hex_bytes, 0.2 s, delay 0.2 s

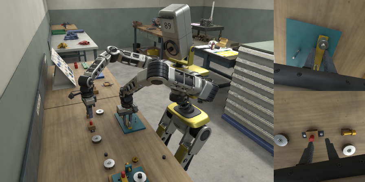R -276 608 924, 0 100 0, -48 0 87, 32. L -59 664 918, 0 100 1, -93 0 -37, 22. Base. Camera 690, 0 44 90, 100 0 0

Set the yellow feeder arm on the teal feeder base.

800800800800800800B4980380080C800800800B64800800800
